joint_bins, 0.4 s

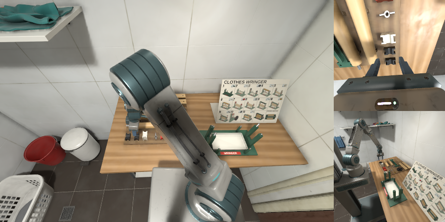R joints -56 37 -16 115 37 28 98, 393 346 887, -1 15 -99, -100 -5 0, 54. Torso joints 562. Base. Camera -1 153 1567, 62 1 -78, 2 -100 0

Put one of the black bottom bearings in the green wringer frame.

123 145 133 111 132 126 136 126 128 128 128 128
